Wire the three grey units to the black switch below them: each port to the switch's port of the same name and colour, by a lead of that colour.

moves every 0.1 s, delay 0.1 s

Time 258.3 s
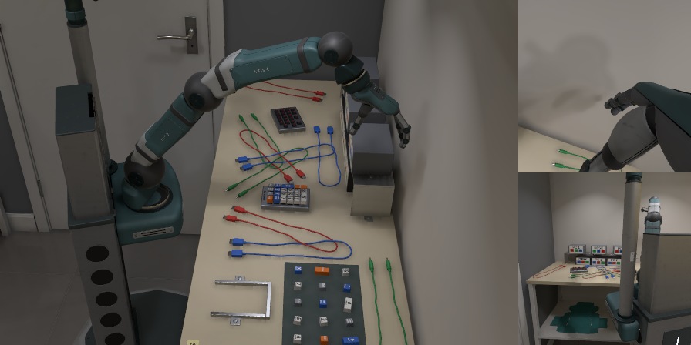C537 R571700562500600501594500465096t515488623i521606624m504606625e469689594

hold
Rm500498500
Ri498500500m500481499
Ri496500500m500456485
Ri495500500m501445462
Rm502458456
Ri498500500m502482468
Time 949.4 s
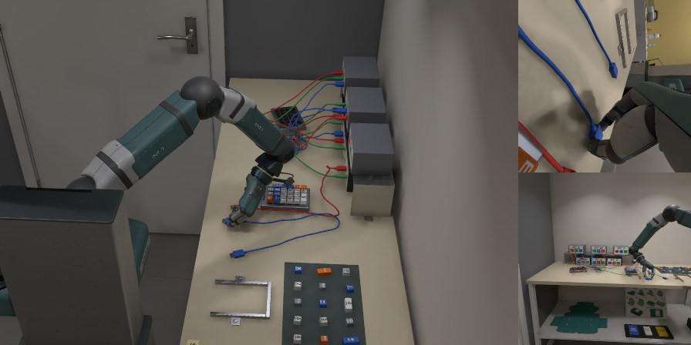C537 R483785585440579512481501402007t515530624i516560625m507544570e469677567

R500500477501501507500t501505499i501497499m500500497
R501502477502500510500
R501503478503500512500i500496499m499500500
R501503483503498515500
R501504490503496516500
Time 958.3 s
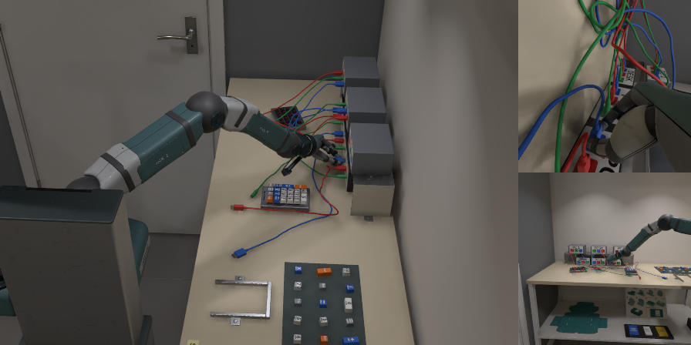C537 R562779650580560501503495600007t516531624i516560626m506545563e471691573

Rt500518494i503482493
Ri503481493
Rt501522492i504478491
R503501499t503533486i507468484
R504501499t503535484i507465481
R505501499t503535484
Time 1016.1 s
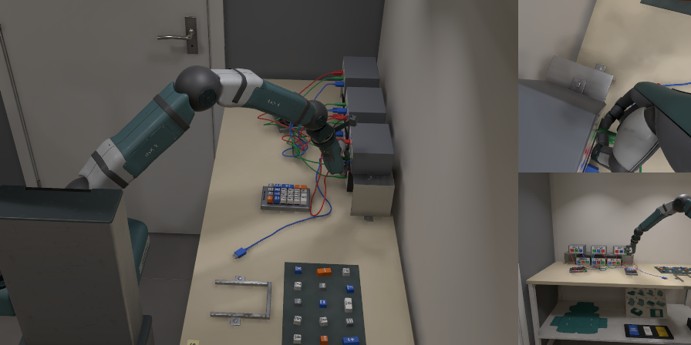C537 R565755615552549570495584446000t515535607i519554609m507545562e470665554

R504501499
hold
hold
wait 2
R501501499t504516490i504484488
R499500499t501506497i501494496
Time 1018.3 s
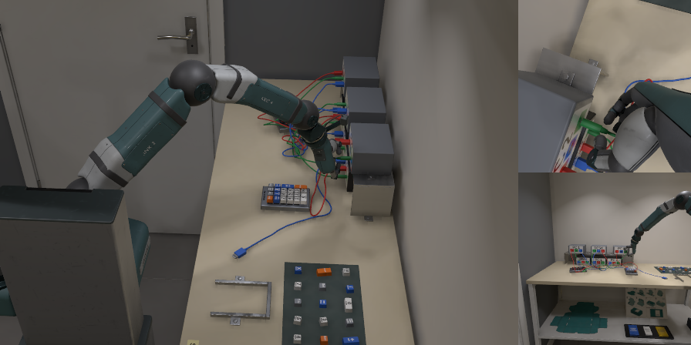C537 R558755616550549572496584446010t517529606i517565608m507543574e467661554

hold
hold
R502500501t500504500i500495500
R503501502
Ri500495500
Rt500502500i500495500
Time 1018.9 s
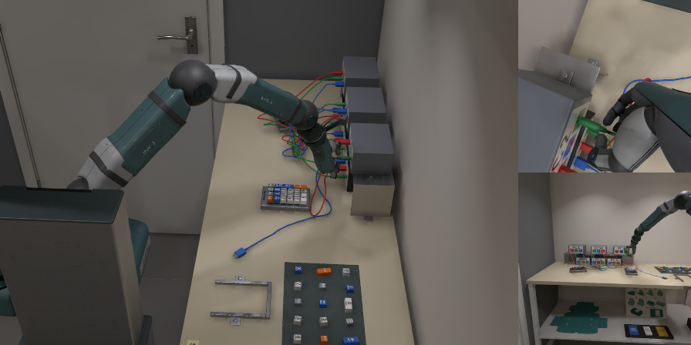C537 R558755617550549572496584446006t517531606i518562608m507543574e466661555

Rt500502500i500495500
Rt500498500i500495500
Rt500496500i501495500
Ri501495499
Rt501503499i501498498
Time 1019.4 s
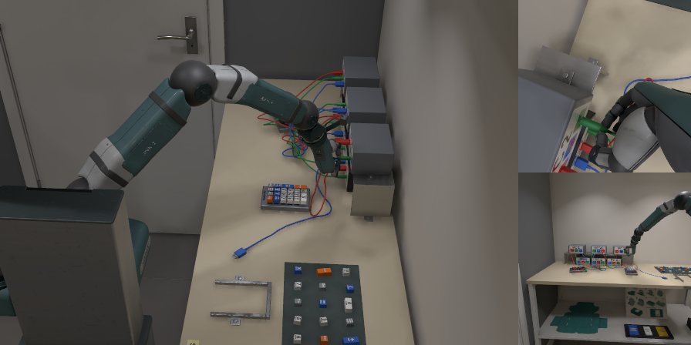C537 R558755617550549572496584446002t517532606i519555608m507543574e467661555

Rt502512495i502492494m500500498
Rt502521490i503485488m500500497
Rt502521488i503482487m500500497
R501499499t502516491i502484490m500500497
R502499498t502517490i503483489m500500497
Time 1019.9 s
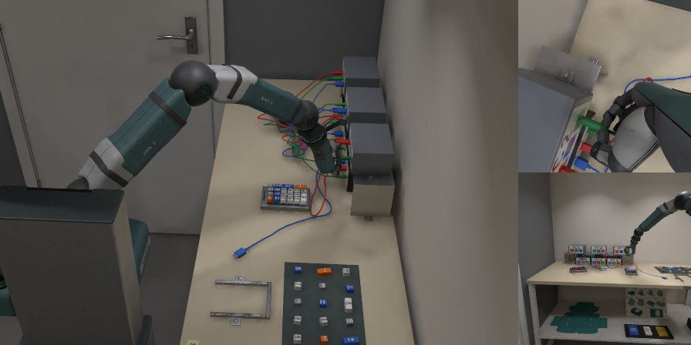C537 R558756617550549572496584446000t518537605i520552606m507543571e467662555

R503500498t503519488i504482487m500500497
R505500498t504522486i505479484m500500497
R506500498500501500500t504523484i505478482m500500497
R507500498m500500497
R507499499m500500497
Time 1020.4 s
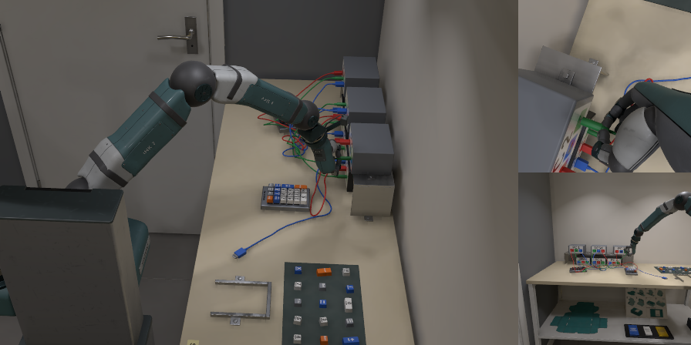C537 R559756617550549571496584445000t517538605i519552607m507543567e467662555

R508499498m500500497
hold
Rm500501499
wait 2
R509498499
R510498499
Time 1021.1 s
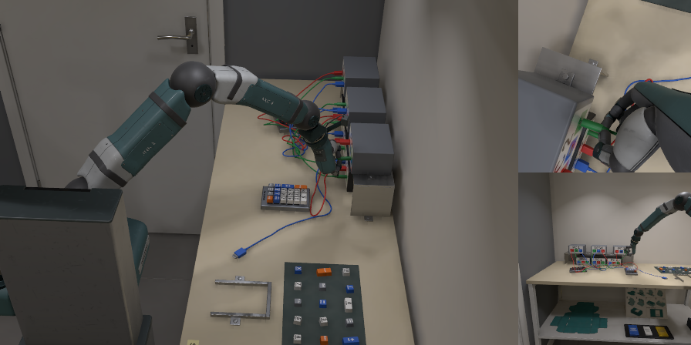C537 R559756616550549571495584445000t515538605i519552607m507544563e467662555

R512498499
R513498499501501499500
hold
hold
R512498500
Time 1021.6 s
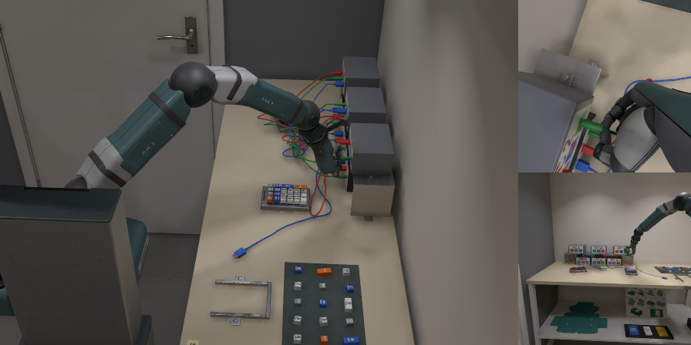C537 R559756616551549571494584445000t515538605i519552607m507544563e468663555

R512498501
R512497502500499499500
R512497503
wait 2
R509498502
R506499501
R503499500500499499500
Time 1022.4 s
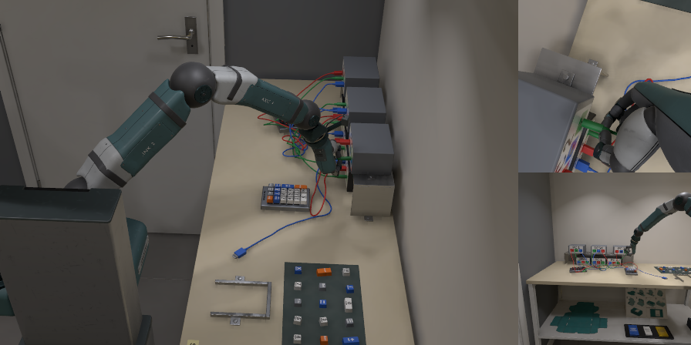C537 R559756616551549571494584446000t515538605i519552607m507544563e468663555

R501499500
R501499501
R501499500500499499500
hold
R501500500
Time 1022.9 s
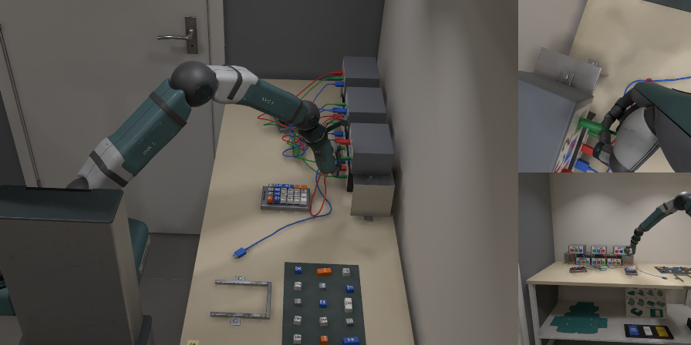C537 R559756616550549571495584446000t516538605i519552607m507544563e467662554

R501499501
hold
R502498502
R504498502
R505498502
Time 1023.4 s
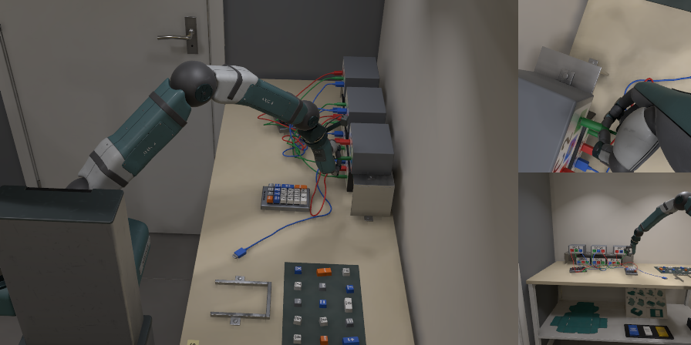C537 R559756617550549571495584446000t516538605i519552607m507544563e467662555

R507497501
R509497500
R510497499t504519489i506478482m500501499
R510495497t504521486i505479483
R511494497
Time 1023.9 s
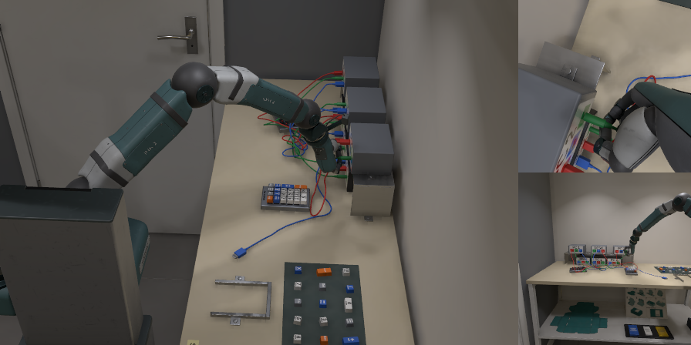C537 R560756619550549571496584445000t517542603i520549606m507545563e468664556

R509494497500501500500t506522485i506479481
Rt507523483i506478479
hold
hold
R503496498t509520485i505482482m500500502
R501498500500499499500t507508493i502496492
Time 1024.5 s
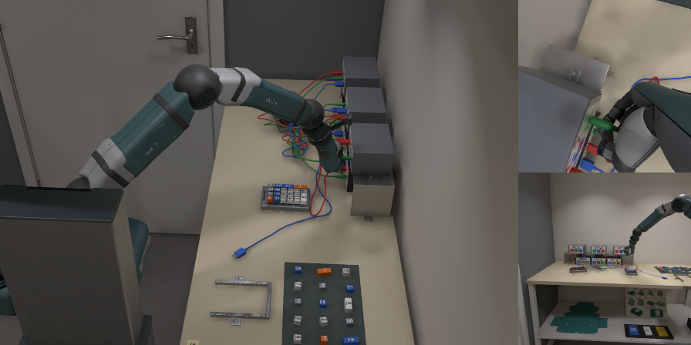C537 R562756618550549571495584445000t513543606i520547608m507546561e469665556

R501498500t505490500i499513499m500498507
Rt504484502i498520500m500498508
Rm499499509
R501498500500500500500t503489502i498511501m499500508
R499501503t501496500m500500506
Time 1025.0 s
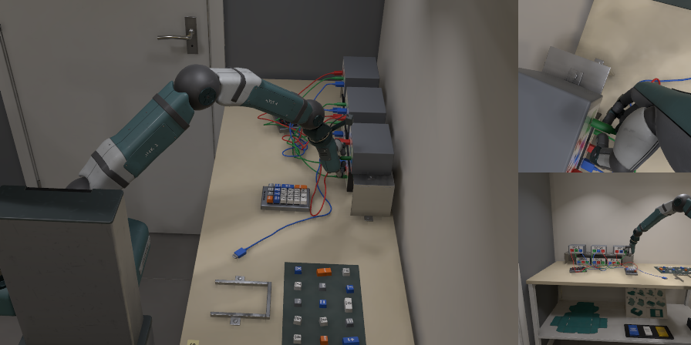C537 R562755617550549571496584446008t516530607i518564607m507544568e469664555

R498501504t501499499i500501500m500501507
Ri500499500m500501508
R500502504i500499500m499501508
R501502503m499501508
R499502501m500501508
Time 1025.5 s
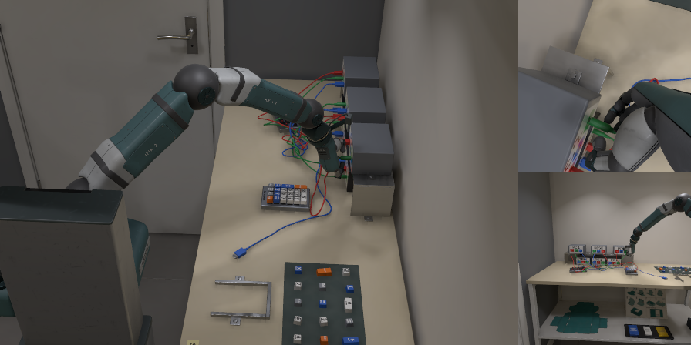C537 R561755618550549572496584446013t517527606i517567608m506543573e468664555

R497502498m500501507
R495501496
R494500495m500501503
R495499497m500501501
R498500499m500501499
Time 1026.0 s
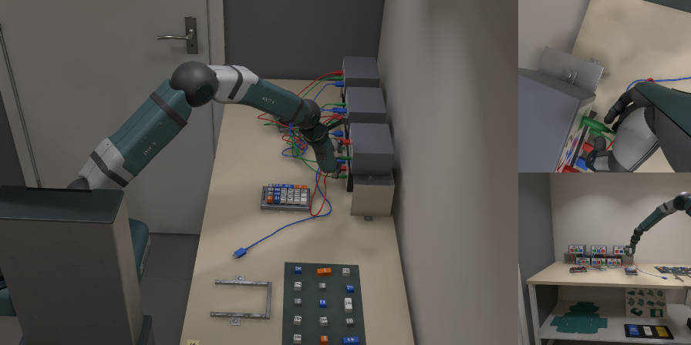C537 R559755617550549572496584446013t518527606i517567608m506544580e467661555

Rm500501496
hold
R500500499t500505500i501495500m500499496
R500501498
R501501497i501495500
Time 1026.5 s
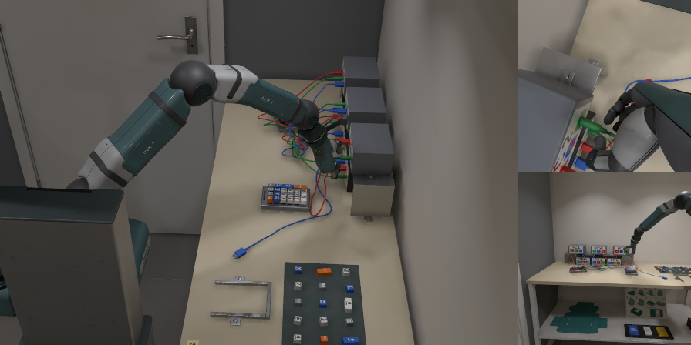C537 R559755616550549572496584446008t518530606i518563608m506544575e467661554

Ri500495500
Rt500501500i500495500
Rt500502500i500495500
Rt500503500i501495500
Rt500502500i501495500
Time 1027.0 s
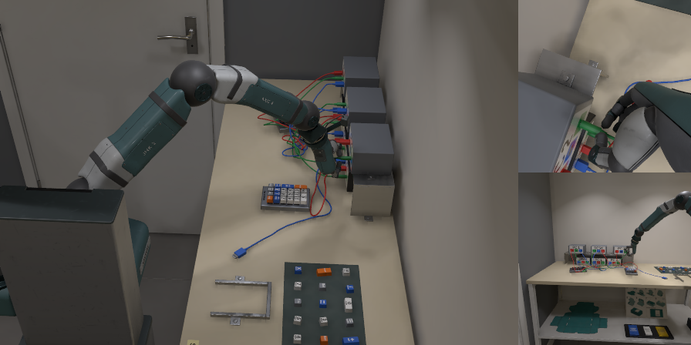C537 R559755616550549571496584446002t517533607i518557608m506543574e467661554

Rt500498500i501495500
R502501500t500502498i500497498
R504500501t501511494i501491493m500500497
R505499501t502514493i502490492
R505499501t503515492i503487491m500500497
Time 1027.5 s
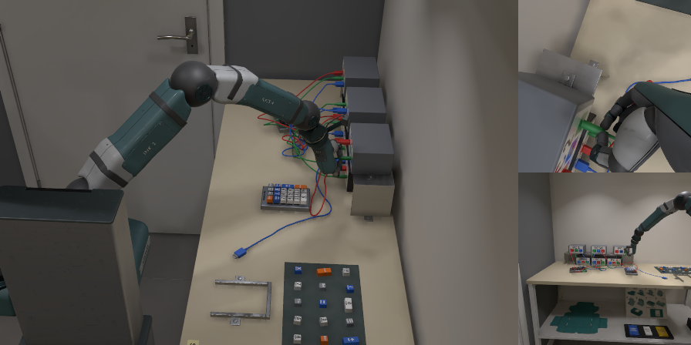C537 R559755616550549571496584445000t517534606i520554608m506543572e467662554

Rt503517490i503484488m500500497
R505500501t504519488i504482486m500500497
Rt504521486i505480484m500500497
Rt505524484i506478482m500500497
Rt505525483i506477480m500500497
